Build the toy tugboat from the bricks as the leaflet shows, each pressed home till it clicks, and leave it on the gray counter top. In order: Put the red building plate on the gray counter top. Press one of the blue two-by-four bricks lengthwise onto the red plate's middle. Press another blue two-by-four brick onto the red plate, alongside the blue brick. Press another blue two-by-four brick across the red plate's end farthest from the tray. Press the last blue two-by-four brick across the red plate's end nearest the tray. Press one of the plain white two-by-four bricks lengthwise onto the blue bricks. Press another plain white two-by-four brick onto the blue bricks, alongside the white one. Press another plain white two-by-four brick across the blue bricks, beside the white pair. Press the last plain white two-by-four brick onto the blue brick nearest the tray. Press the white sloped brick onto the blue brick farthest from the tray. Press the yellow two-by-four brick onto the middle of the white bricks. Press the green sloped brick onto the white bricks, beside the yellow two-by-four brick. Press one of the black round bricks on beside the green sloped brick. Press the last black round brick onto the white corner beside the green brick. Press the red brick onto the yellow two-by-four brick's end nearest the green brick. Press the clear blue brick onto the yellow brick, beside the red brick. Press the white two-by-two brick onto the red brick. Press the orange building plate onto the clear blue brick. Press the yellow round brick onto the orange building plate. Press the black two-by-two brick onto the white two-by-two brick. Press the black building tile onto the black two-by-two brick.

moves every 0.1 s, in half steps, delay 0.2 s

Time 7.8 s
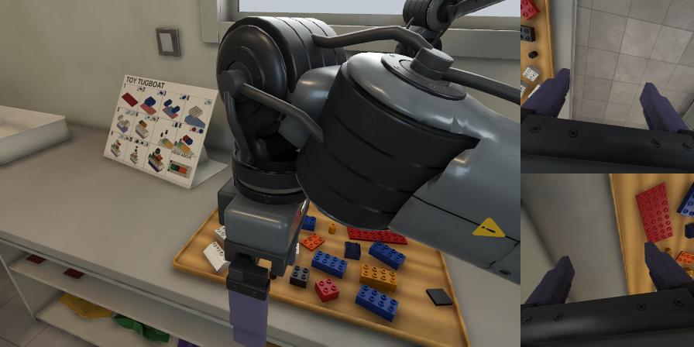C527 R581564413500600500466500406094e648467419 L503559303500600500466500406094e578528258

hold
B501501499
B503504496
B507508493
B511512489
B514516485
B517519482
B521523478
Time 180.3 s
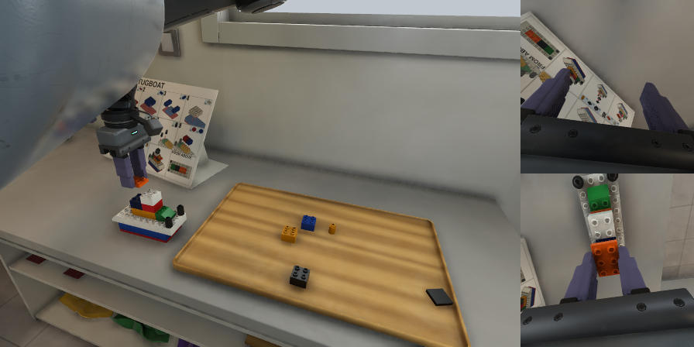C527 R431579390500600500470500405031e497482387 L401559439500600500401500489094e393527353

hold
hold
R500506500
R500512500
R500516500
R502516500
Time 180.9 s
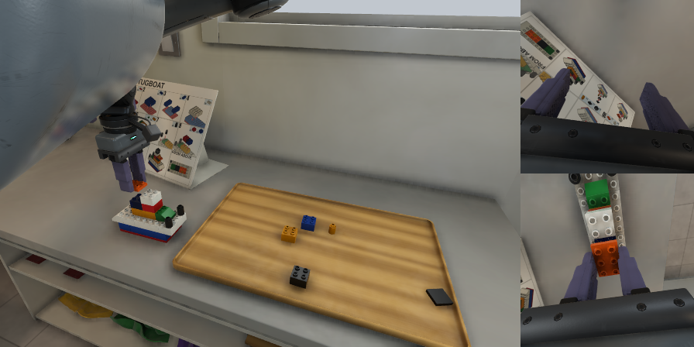C527 R430581390500600500470500405031e497483386 L401559439500600500401500489094e393527353

R502516500
R500514500
R500512500
R500512500
R500510500
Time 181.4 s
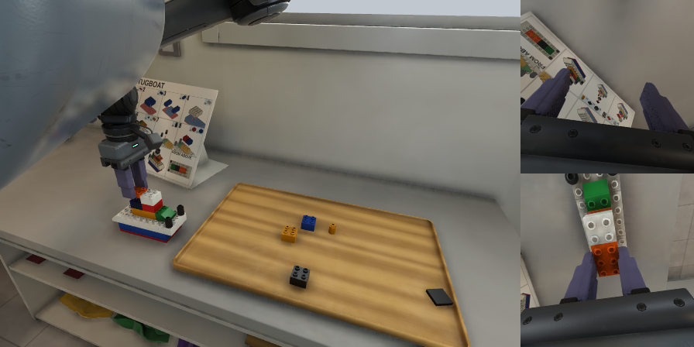C527 R431585390500600500470500405031e497485386 L401559439500600500401500489094e393527353

R500506500
R500504500
R502506500
hold
hold
R502514498
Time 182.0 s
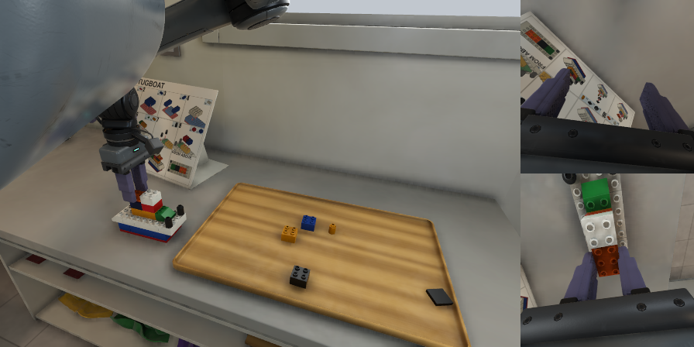C527 R431587390500600500470500405031e497486386 L401559439500600500401500489094e393527353

R504522497
R504520497
hold
hold
R502510498
R500502500500500500510
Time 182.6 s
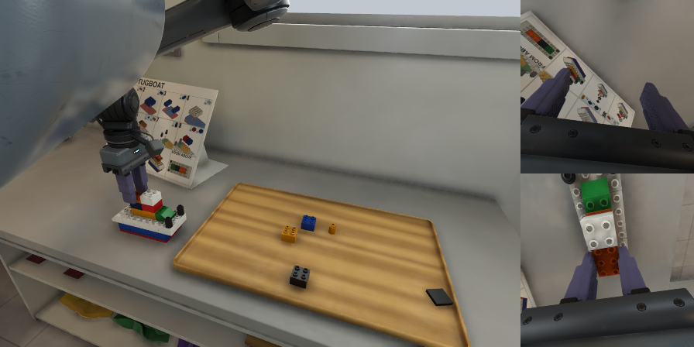C527 R431587390500600500470500405031e497487386 L401559440500600500401500489094e393527353

R500500500500500500507
hold
hold
hold
hold
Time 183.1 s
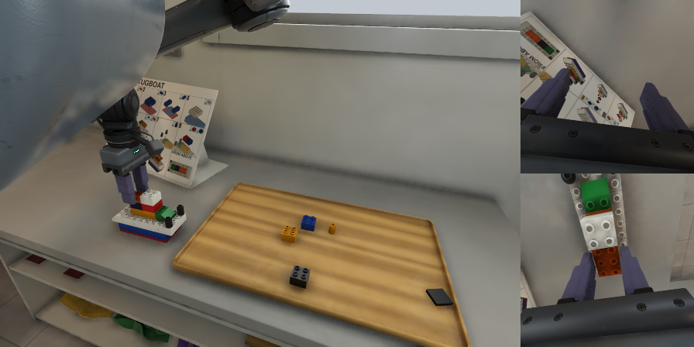C527 R431588390500600500470500405038e497487386 L401559439500600500401500489094e393527353

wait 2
R500478500
R506458499
R534450500
R567456498500502500497e572466507
R591478496e591476501
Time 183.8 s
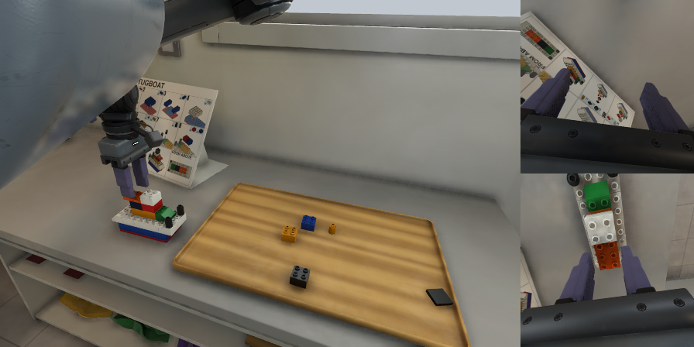C527 R436579390500600500470500405038e501483387 L401559439500600500401500489094e393527353

R601500495e598490494
R606512493e601498487
R610516494e597500480
R609516496498502500500e600498472
R607514496498502500497e597498466
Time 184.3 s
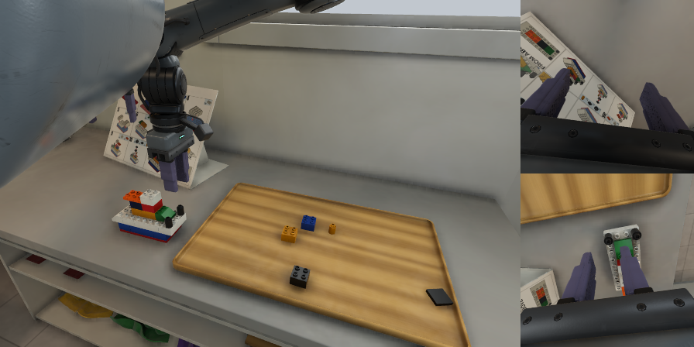C527 R461579389500600500469500405035e528480385 L401559439500600500401500489094e393527353

R606514493e596496460
R608516494e593496453
R607514496e587494449
R607514496500502500497
R608514494
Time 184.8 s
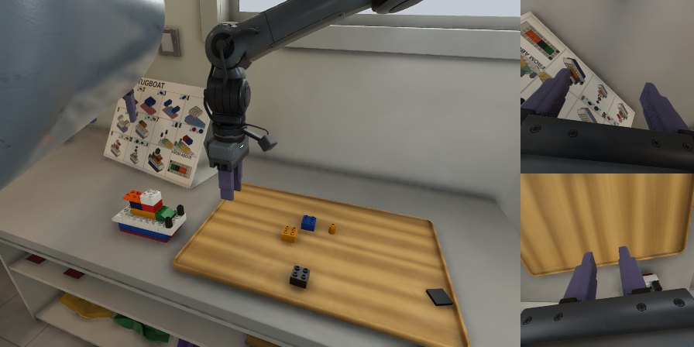C527 R494583387500600500468500405029e554479373 L401559439500600500401500489094e393527353

R608516494
R605514495
R605514495e557494433
R605516495500502498500e548490438
R599518497500502500496
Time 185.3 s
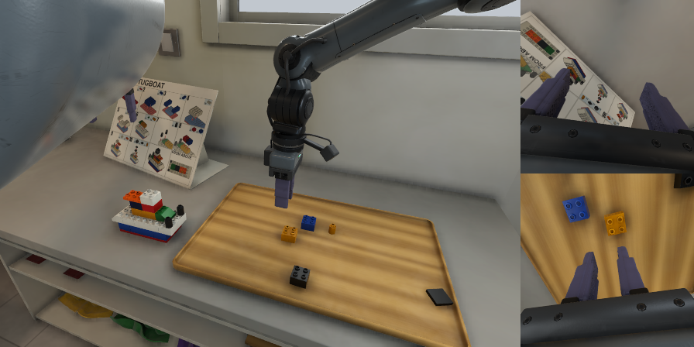C527 R524588386500600500467500406029e574478355 L401559439500600500401500489094e393527353

R589522495
R579526494
R553532499
R528534500
R510522499
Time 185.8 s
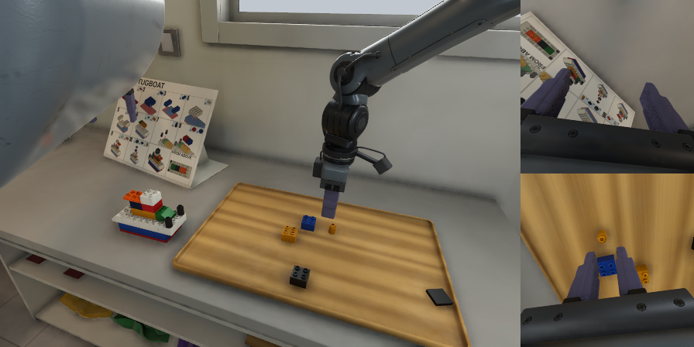C527 R544595386500600499467499406025e582478343 L401559439500600500401500489094e393527353

hold
hold
hold
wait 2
R500516502
R500530502
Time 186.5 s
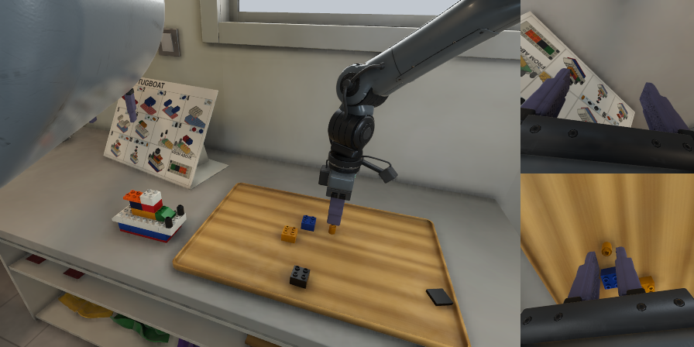C527 R544597385500600499467499406025e581479343 L401559439500600500401500489094e393527353

R498534500
R500528500
R500516500
hold
hold
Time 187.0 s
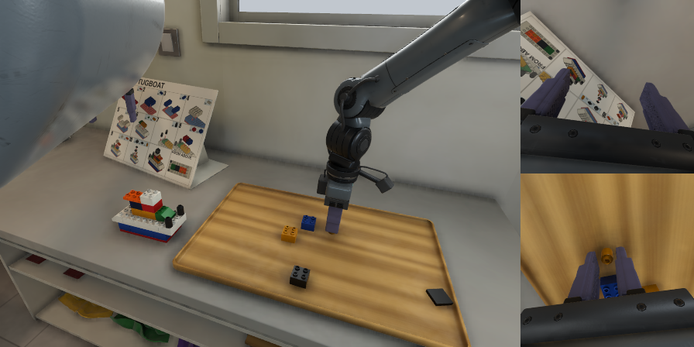C527 R544604386500600499467499406025e579482346 L401559439500600500401500489094e393527353

R500500498502500500475
hold
hold
hold
hold
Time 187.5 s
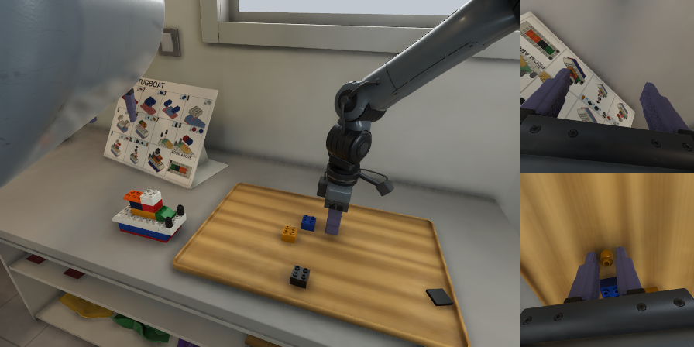C527 R544604385500600500467500406015e580482345 L401559439500600500401500489094e393527353

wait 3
R500480502
R496460501
R469448502
R437446504
R414456507
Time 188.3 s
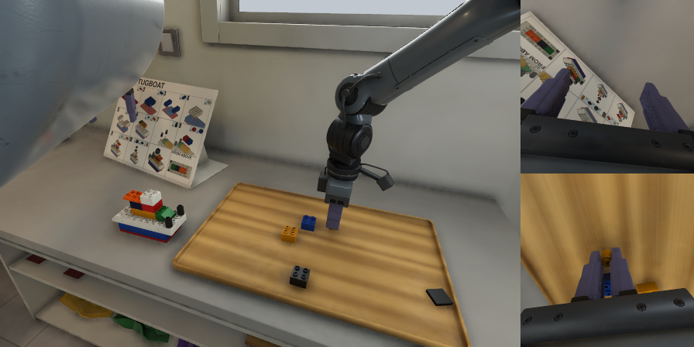C527 R542596385499600501467500406014e581480343 L401559439500600500401500489094e393527353

R404470508
R401478505e455498565
R401480505498498500500
R400478507
R399480505
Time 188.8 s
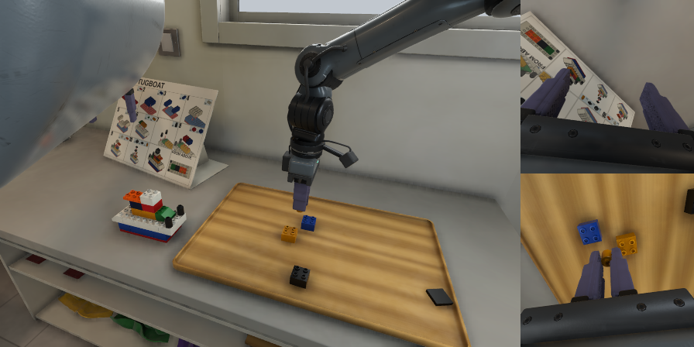C527 R519588387500600500467500406014e571479358 L401559439500600500401500489094e393527353

R399480505
R400478507500498500500e426498561
R400478507e420496558
R400480507e419498552
R401480505e418498546
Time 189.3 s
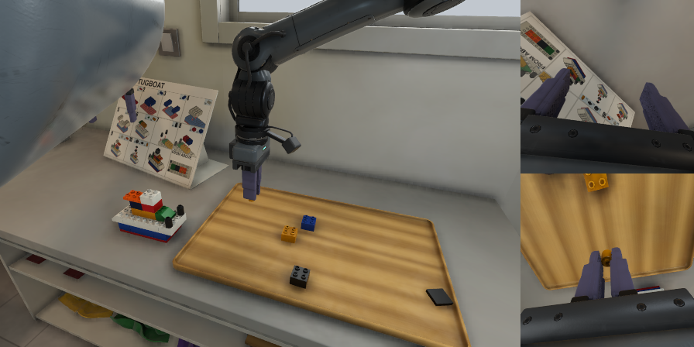C527 R491582388500600500468500405014e552479374 L401559439500600500401500489094e393527353

R400478507e412498541
R400478507500498500500e413496535
R400480507e407494531
R400478507e404476526
R402480506e403472520
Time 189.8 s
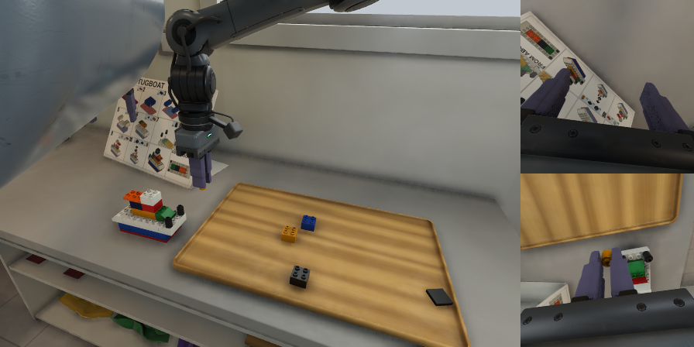C527 R461576390500600500469500405014e528478385 L401559439500600500401500489094e393527353

R408484506
R417490505500498500500
R427496505
R441506503
R464516501
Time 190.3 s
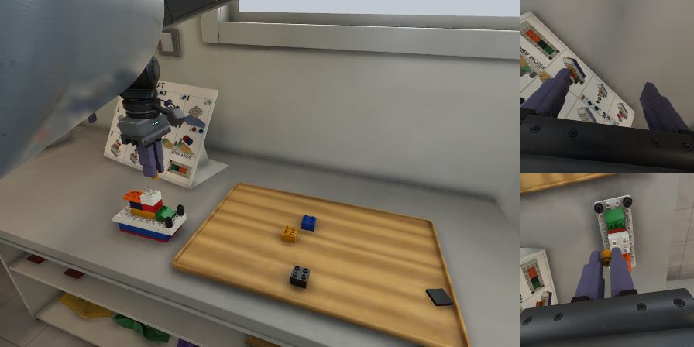C527 R437572391500600500470500405014e504475387 L401559439500600500401500489094e393526352

R482522502
R494516501
hold
hold
hold
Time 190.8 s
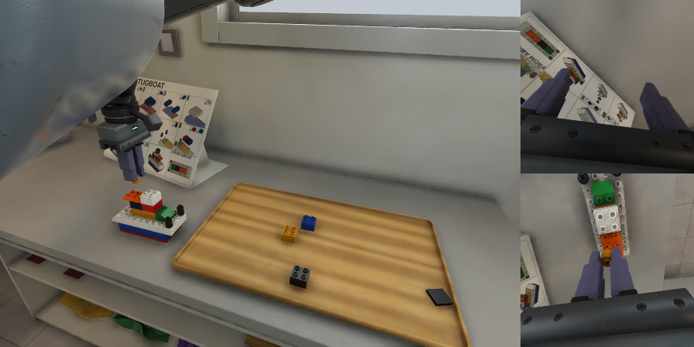C527 R431576391500600500470500405014e498478387 L401559439500600500401500489094e393526352

R500506500 Le502510502
R500510500
R502512500
R500514502
R500518500
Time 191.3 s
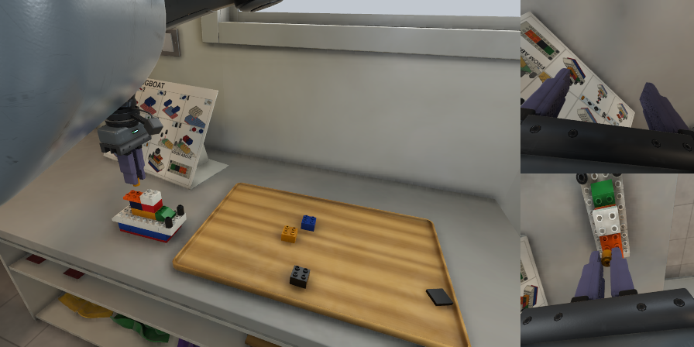C527 R431578392500600500470500405014e498480387 L401559439500600500401500489094e393528353

R500516498
R500512500
R500510500
R500510500
R500508500
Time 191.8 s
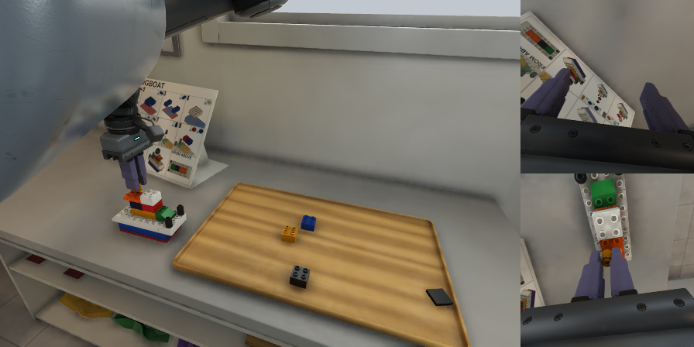C527 R431582392500600500470500405014e497482387 L401559439500600500401500489094e393528353

R500504500
R500504500
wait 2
R500498500
R500494500
hold
R500496500
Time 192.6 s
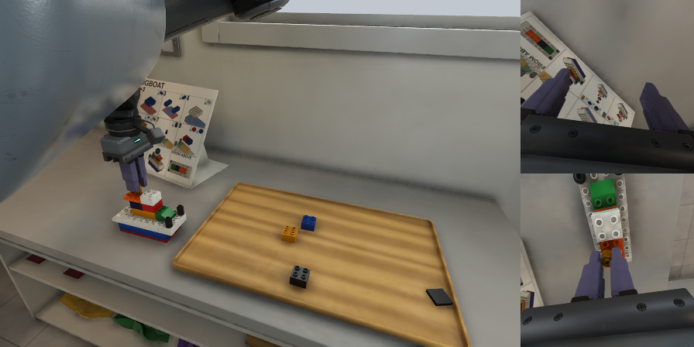C527 R431582392500600500470500405014e498483387 L401559439500600500401500489094e393528353

hold
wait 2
R498502502
hold
R500504500
R500506500
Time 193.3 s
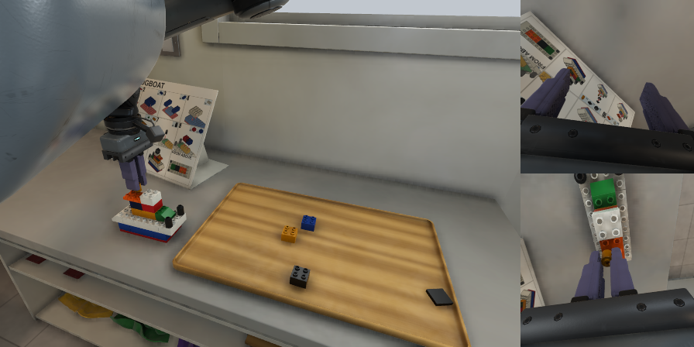C527 R431582392500600500470500405014e497483387 L401559439500600500401500489094e393528353

R500506500
R500504500
R500504500
hold
hold
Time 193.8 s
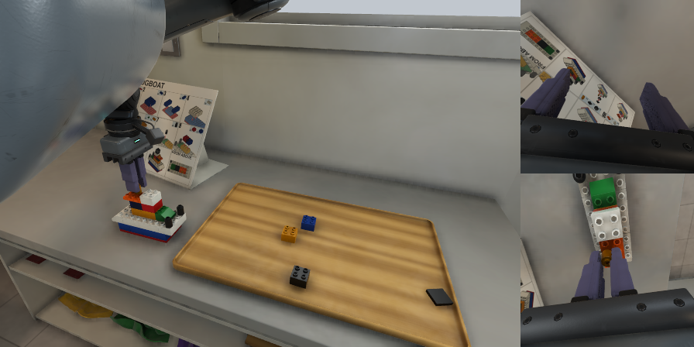C527 R431583392500600500470500405014e497483386 L401559439500600500401500489094e393528353

R502508498
R502512498
R502510498
R502508498
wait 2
R500504498
R500500500500500500510
R500500500500500500507
hold
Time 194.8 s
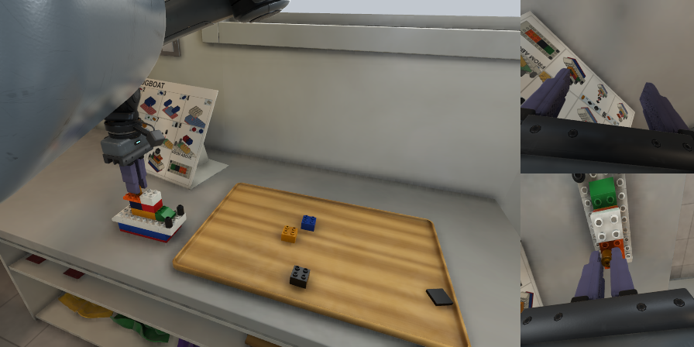C527 R431583392500600500470500405014e497484386 L401559439500600500401500489094e393528353

hold
hold
hold
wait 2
R502480500
R508462497500500500503
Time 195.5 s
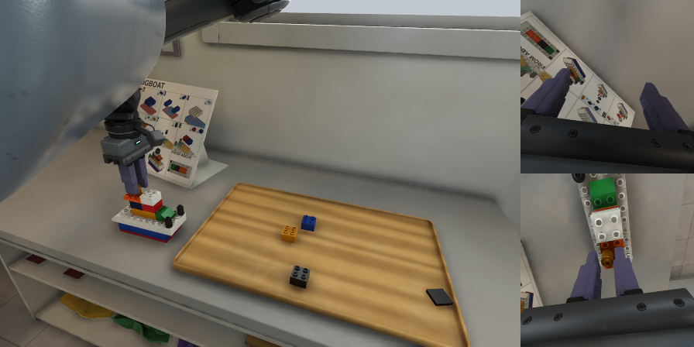C527 R431583391500600500470500405021e497484386 L401559439500600500401500489094e393528353

R537462482
R569474466500502500504e568476505
R588492459e587488499
R592510455498502500507e588506493
R593518453e584506489
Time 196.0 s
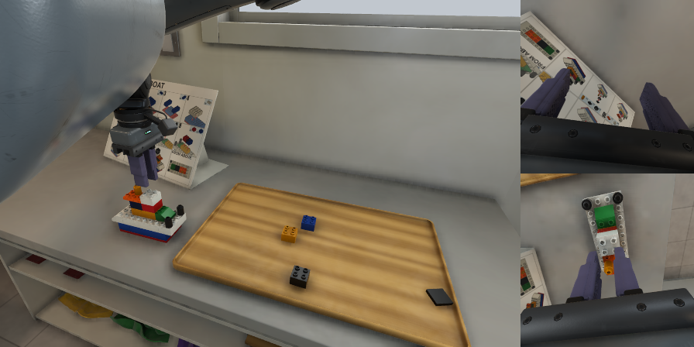C527 R444576386500600501469500405025e512479387 L401559439500600500401500489094e393527353

R595518454500502500500
R594516456
R592518455500502500504
R592520455
R592518455
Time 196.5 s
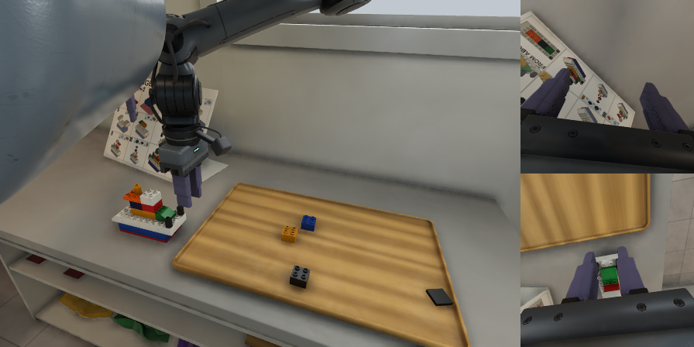C527 R473581372499600501467500406032e536481382 L401559439500600500401500489094e393528353

R592518455498502498500e584502454
R592518455498502500505e588500443
R592518455500502500500e589500433
R595518454
R590518457
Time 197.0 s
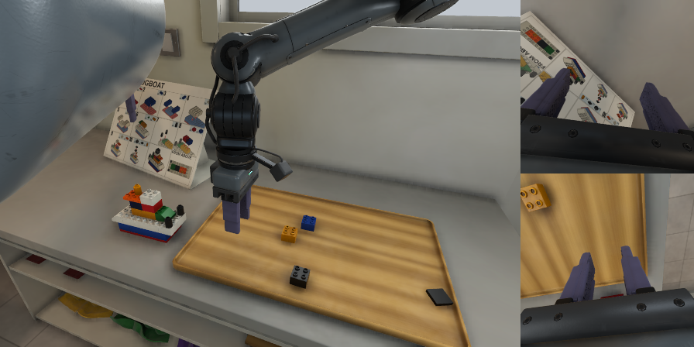C527 R496586361500600500466500406037e561482367 L401559439500600500401500489094e393528353

R584520460500502500503e582510398
R575524463e567510400
R567530468
R545534480
R524532489
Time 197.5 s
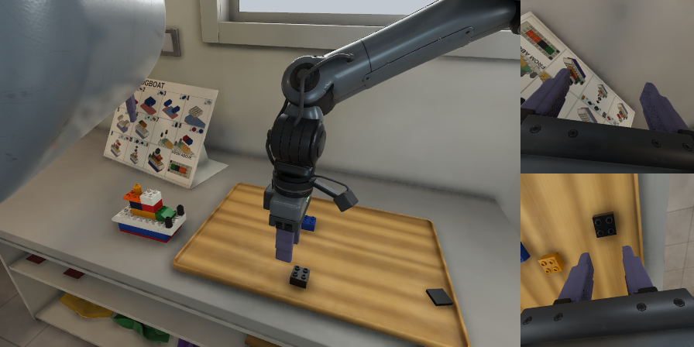C527 R518592351500600500465500406040e581483342 L401559439500600500401500489094e393528353

R508520497
hold
hold
hold
R500516500
R500532500e493520505
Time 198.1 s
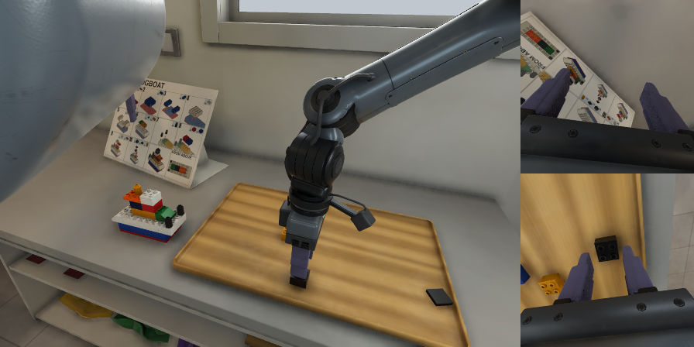C527 R521597349500600500465500406040e583484339 L401559439500600500401500489094e393528353

R500534500e494522503
R500528500
R500516500
hold
hold
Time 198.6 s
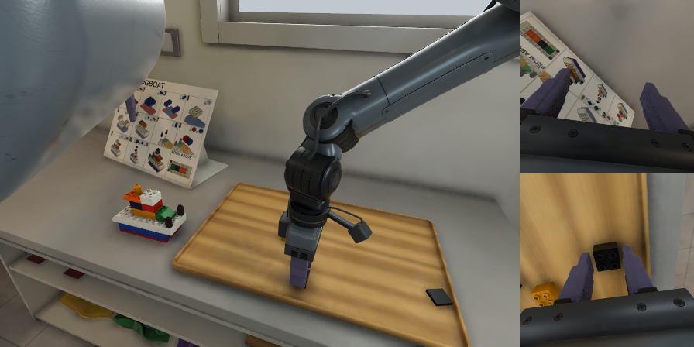C527 R521604350500600500465500406040e581488340 L401559439500600500401500489094e393528353

R500498502500500500477
hold
hold
hold
hold
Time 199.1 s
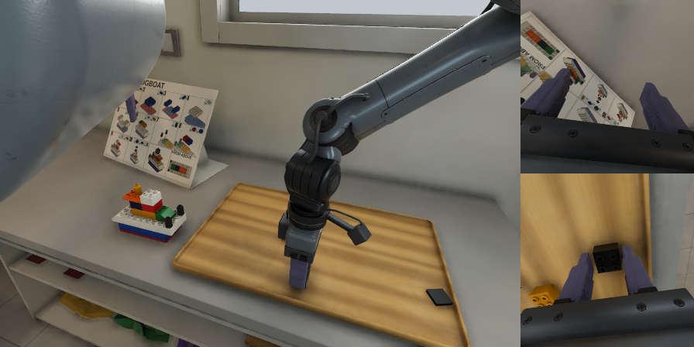C527 R521604350500600500465500406040e581488341 L401559439500600500401500489094e393528353

hold
hold
hold
R500482500
R494462501
R474446513
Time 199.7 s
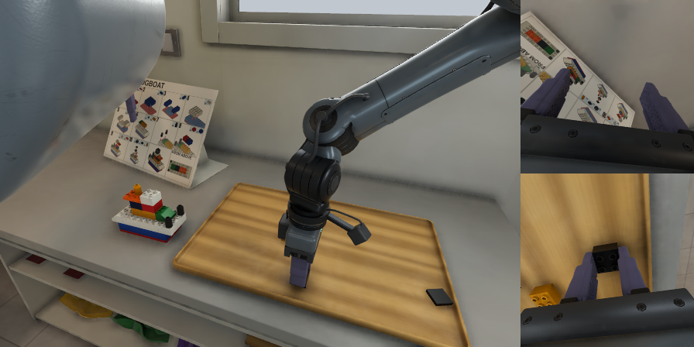C527 R521601350500600500465500406030e582488340 L401559439500600500401500489094e393528353

R448440526
R427448535
R416462540500498500500e433504596
R412468541e419500599
R412470541498498500500
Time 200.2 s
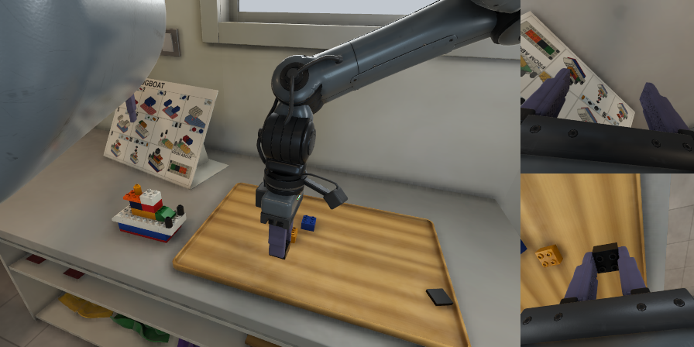C527 R504588358500600500466500406030e573487354 L401559439500600500401500489094e393528353

R412472541498498500500
R410470541500498500500e410482575
R410470541e404466570
R412470543500498500500e406466559
R412470541e407460549
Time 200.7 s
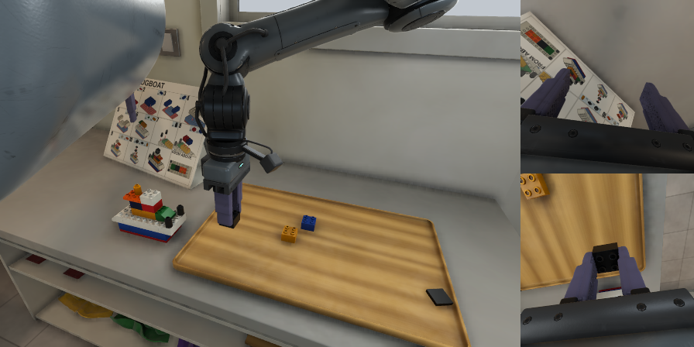C527 R481580368500600500467500406030e548483376 L401559439500600500401500489094e393528353

R412470541500498500500e412464539
R414472543e416474530
R414472541500498500500e416478524
R417474538e417466518
R423480535502498502500e424468510
